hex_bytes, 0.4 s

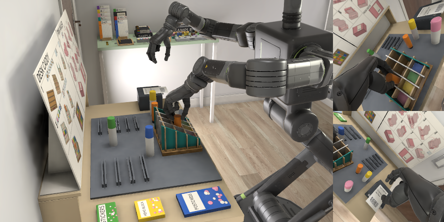R -36 436 1430, 0 100 0, -90 0 -44, 40, tips 15 19 124, 24 74 126, 6 74 125, -10 40 66, -22 39 60. L 30 553 1093, 0 100 0, 95 0 -32, 20, tips 15 -28 124, 24 -63 125, 5 -63 125, -10 -43 56, -22 -42 51. Base. Camera 676, -1 44 90, 100 2 0

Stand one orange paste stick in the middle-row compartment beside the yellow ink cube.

8008008008008008009328008008008008008008008008008008008008008008008007F8863800800800C757E493285D81E76A827803768837800800800800800800800800800
